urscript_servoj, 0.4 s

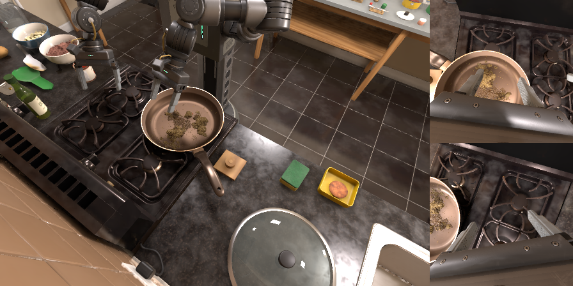R joints 124 2 -106 67 -66 20 -50, 661 2 156, 39 25 -89, 53 -85 0, 110. L joints 136 34 -113 100 -69 10 -32, 616 246 180, 53 -8 -84, -15 -99 0, 75. Torso joints 598. Camera 963 651 743, -46 -26 -85, -53 84 3
servoj([2.1574, 0.0429, -1.8456, 1.1730, -1.1485, 0.3565, -0.8688]) # right
rq_move(0) # right
servoj([2.3676, 0.5912, -1.9707, 1.7450, -1.2002, 0.1745, -0.5541]) # left
rq_move(82) # left
set_torso([0.598])

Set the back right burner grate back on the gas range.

halt
